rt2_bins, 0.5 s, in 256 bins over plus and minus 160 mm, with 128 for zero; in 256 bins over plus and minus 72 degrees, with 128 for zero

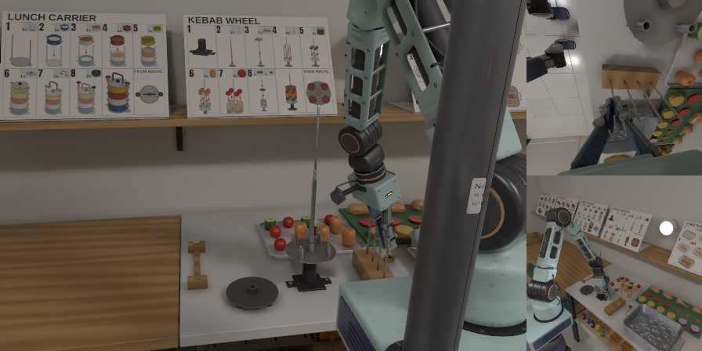R 414 -79 144, 10 -36 -93, 96 27 0, 4. Base. Camera -401 375 603, 93 -18 -32, -19 -98 1

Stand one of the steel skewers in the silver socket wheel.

0 128 128 153 128 128 128 255 128 128 128
